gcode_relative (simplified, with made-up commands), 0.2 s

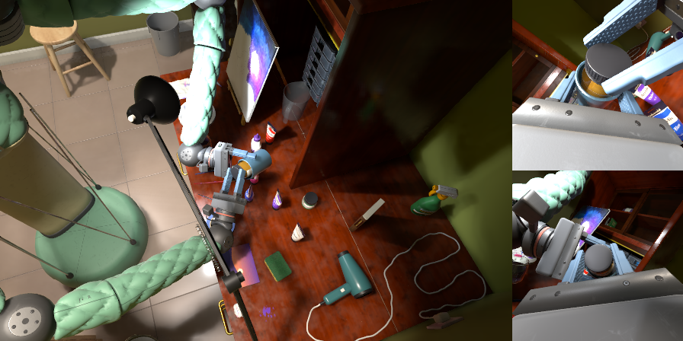R 606 451 959, -40 86 31, 74 10 67, 46. L 624 509 939, 91 40 11, 26 -34 -90, 69. Camera 890 104 1877, -23 38 -89, 78 62 6

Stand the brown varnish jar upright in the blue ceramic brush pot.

T1 G91 G1 X1.8 Y8.6 Z-2.7 A0.0 B0.0 C0.0 S32.8
T2 G91 G1 X0.3 Y0.1 Z0.0 A0.0 B0.0 C0.0 S55.2
